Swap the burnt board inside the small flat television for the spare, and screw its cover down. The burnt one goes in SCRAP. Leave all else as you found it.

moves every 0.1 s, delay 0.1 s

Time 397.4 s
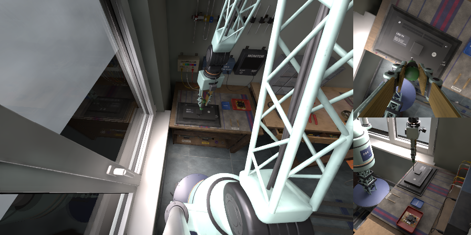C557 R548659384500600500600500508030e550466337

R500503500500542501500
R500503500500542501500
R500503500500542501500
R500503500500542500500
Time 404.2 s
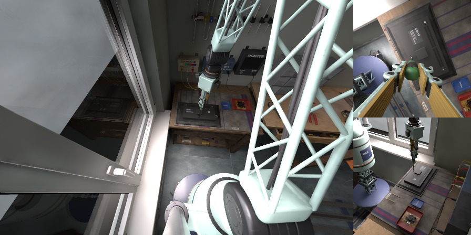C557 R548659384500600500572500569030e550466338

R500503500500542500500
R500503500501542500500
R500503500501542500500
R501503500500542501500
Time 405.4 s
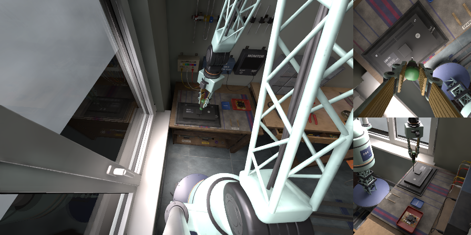C557 R548659384500600500546500411030e550466338

R500503499501542500500
R501503499501542500500
R500503500500542500500
R500503500500538500500
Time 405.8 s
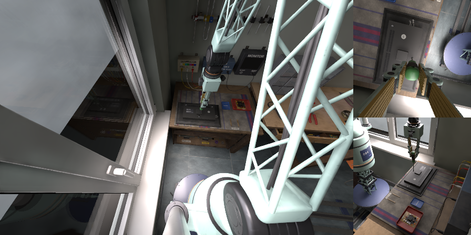C557 R548659384500600500486500401030e550466338

R500503500500523500500
R500503499501508500500
hold
hold
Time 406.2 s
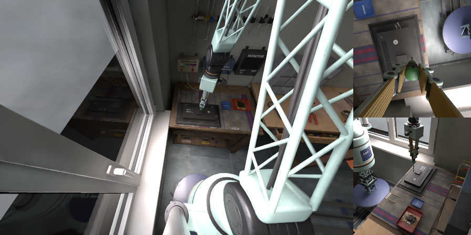C557 R548659384500600500459500409030e550466337

R501499500
R500496500500498500500
R500495500500483500500
R500497500500467500500
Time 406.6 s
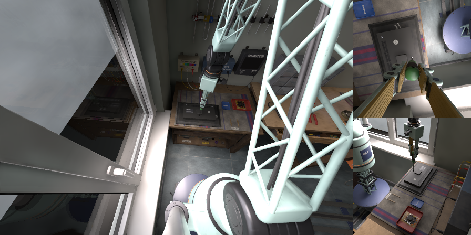C557 R548658384500600500463500407030e550465336

R500500501500460500500
R500500501500460500500
R500500501500461500500
R500499500500461500500
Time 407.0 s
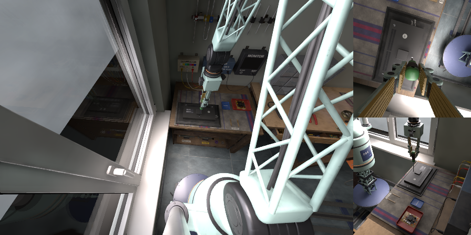C557 R548658384500600500521500402030e550465336

R500500500500461500500
R500500500500461500500
R500500500500461500500
R499499500500461500500
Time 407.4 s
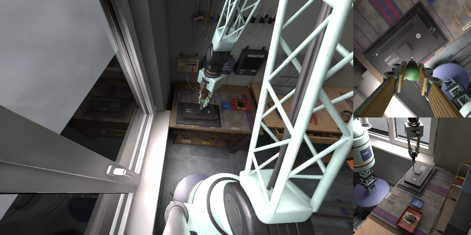C557 R548658384500600500572500430030e550465336

R499499500500460500500
R500500500500459500500
R500500500500459500500
R500500500500459500500
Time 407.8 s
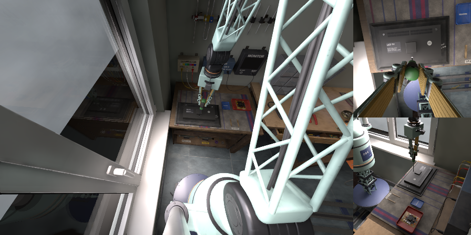C557 R548658384500600500599500484030e550465336

R499500500500459500500
R500500500500459500500
R500500500500458500500
R500500500500458500500
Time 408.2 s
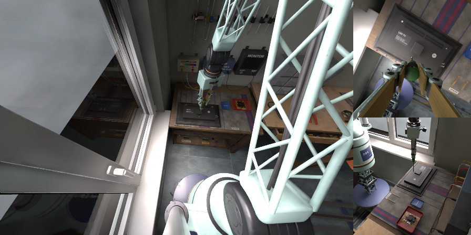C557 R548658384500600500590500544030e550465336

R499500500500459500500
R500499500500459500500
R500499500500458500500
R500500499500459500500
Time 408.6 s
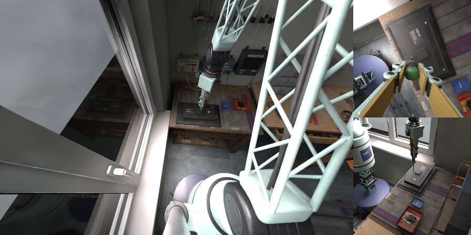C557 R548658384500600500547500588030e550465336

R500500499500459500500
R500500500501458500500
R500500500500458500500
R500500499500459500500
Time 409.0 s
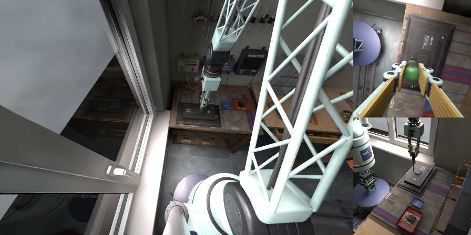C557 R548658384500600500486500599030e550465336

R500500499500459500500
R500499500500459500500
R500499500500459500500
R501500500500458500500
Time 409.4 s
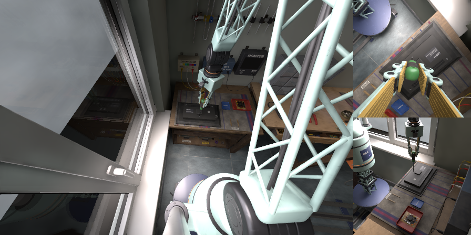C557 R548658383500600500431500573030e550465336

R501501500500458500500
R501503500500463500500
R500504500
R500505500500502500500
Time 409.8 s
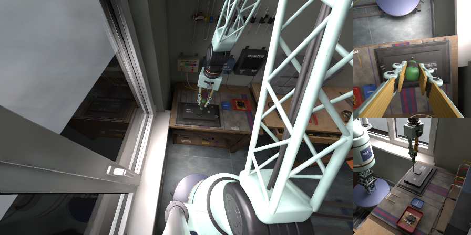C557 R548658383500600500403500524030e550466337

R500503500500522500500
R500503499500535500500
R500503499500541500500
R499503500500542500500
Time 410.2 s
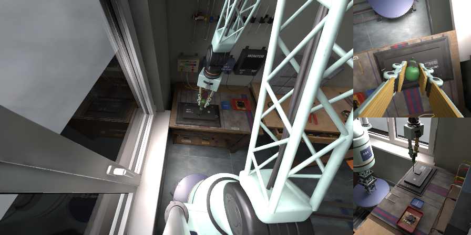C557 R548659384500600500418500557030e550466337

R499503500500542500500
R499503500500542500500
R500503500500542500500
R500503500500542500500
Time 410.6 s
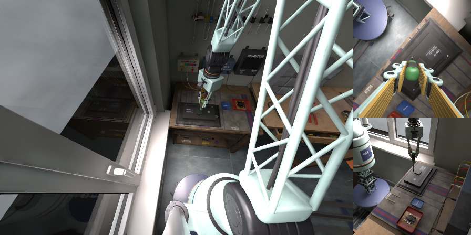C557 R548659384500600500466500594030e550466338

R500503500500542500500
R500503500500542500500
R500503500500542500500
R500503500500542500500
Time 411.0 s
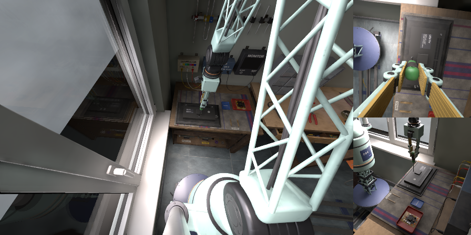C557 R548659384500600500527500596030e550466338

R500503500500542500500
R500503501500542501500
R500503500500542500500
R500503500500542500500
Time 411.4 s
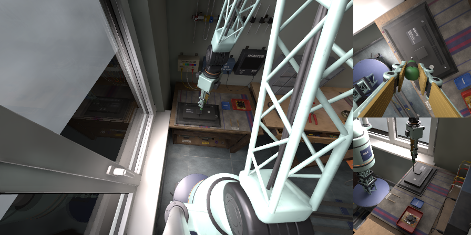C557 R548659384500600500578500563030e550466338

R500503500500542500500
R501503500500542500500
R500503500500542500500
R500503500500542500500
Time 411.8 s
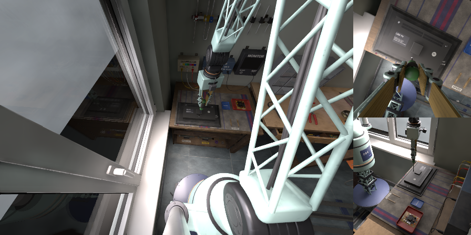C557 R548659384500600500600500507030e550466338

R500503500500542500500
R500503499500542500500
R500503500500542500500
R501503500500542500500
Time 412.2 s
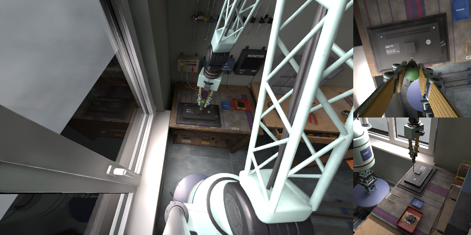C557 R548659384500600500585500448030e550466338

R501503500501542501500
R500503499501542500500
R500503500500542500500
R500503500500542500500
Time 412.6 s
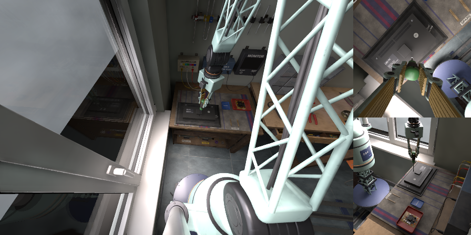C557 R548659384500600500539500408030e550466338

R501503499501542501500
R500503499501542500500
R500503500500542500500
R500503501500532500500
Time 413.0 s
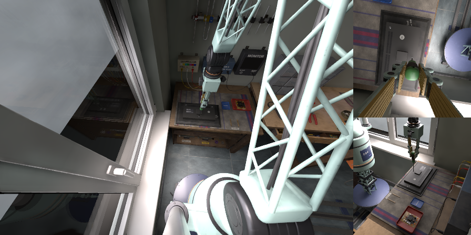C557 R548659384500600500479500402030e550466338

R500503500501515500500
hold
hold
R500502500
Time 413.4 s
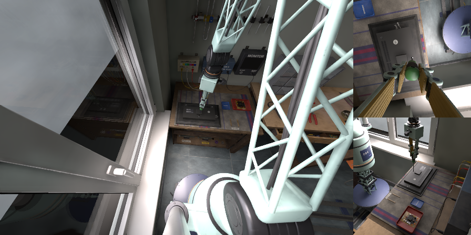C557 R548659384500600500459500409030e550466338

R500499500
R500496500500498500500
R501495500500483500500
R500497500500467500500
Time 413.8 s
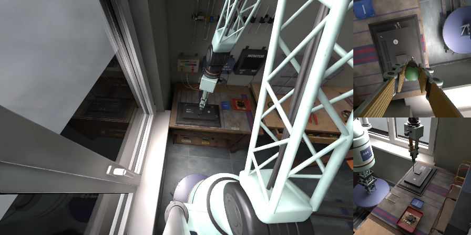C557 R548658384500600500463500407030e550465336

R500499500500460500500
R500500501500460500500
R500500501500461500500
R500500501500461500500
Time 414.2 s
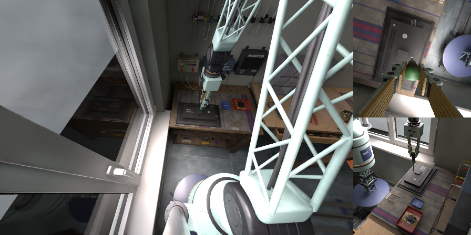C557 R548658384500600500521500402030e550465337

R500500500500461500500
R500500500500461500500
R499500500500460500500
R499500500500460500500
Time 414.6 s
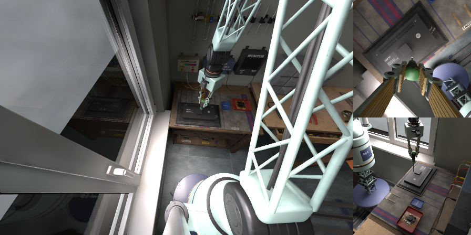C557 R548658384500600500572500430030e550465337

R500499500500461500500
R500499500500460500500
R500500500500459500500
R499500500500458500500
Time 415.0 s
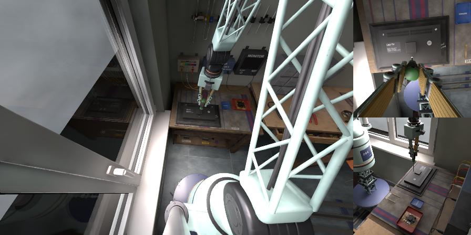C557 R548658384500600500597500476030e550465336

R499500500500458500500
R500500500500459500500
R500500500501459500500
R500500500500459500500
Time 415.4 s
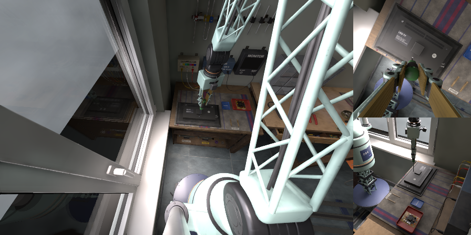C557 R548658384500600500590500544030e550465336

R500499499500459500500
R500500500500459500500
R500500500500459500500
R500500500500458500500
